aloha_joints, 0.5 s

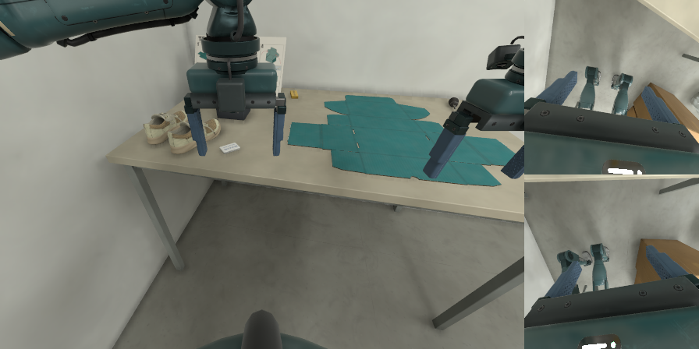R joints -13 126 29 112 -53 87 -145, 366 -314 191, 1 0 -100, -1 -100 0, 110. L joints 118 20 -91 92 -63 98 -107, 415 37 199, 0 0 -100, 0 -100 0, 110. Torso joints 244. Base. Head 0 39. Camera 115 0 383, 78 0 -63, 0 -100 0
[2.058, 0.348, -1.585, 1.603, -1.105, 1.704, -1.859, 1.00, -0.229, 2.201, 0.512, 1.961, -0.926, 1.522, -2.523, 1.00, 0.244, 0.000, 0.000, 0.000, -0.001, 0.680]

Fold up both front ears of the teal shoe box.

[2.059, 0.348, -1.584, 1.601, -1.104, 1.705, -1.860, 1.00, -0.093, 2.147, 0.379, 1.939, -0.931, 1.527, -2.526, 1.00, 0.243, 0.000, 0.000, 0.000, -0.001, 0.679]
